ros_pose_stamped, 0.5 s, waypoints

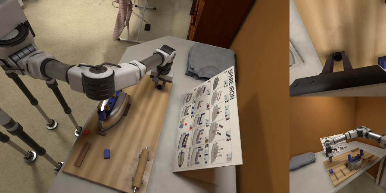R 754 244 34, 0 0 -100, -100 1 0, 25. Base. Camera 786 -374 752, -10 59 -80, 96 27 7
pose: {position: {x: 0.7540, y: 0.2437, z: 0.0343}, orientation: {x: 0.703, y: -0.711, z: 0.002, w: 0.000}}
gripper: {position: 0.0247}
base: {forward: 0.0000, left: 0.0000, turn_left: 0.000}

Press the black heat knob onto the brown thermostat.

pose: {position: {x: 0.7465, y: 0.2348, z: 0.0585}, orientation: {x: 0.703, y: -0.711, z: 0.002, w: 0.000}}
gripper: {position: 0.0127}
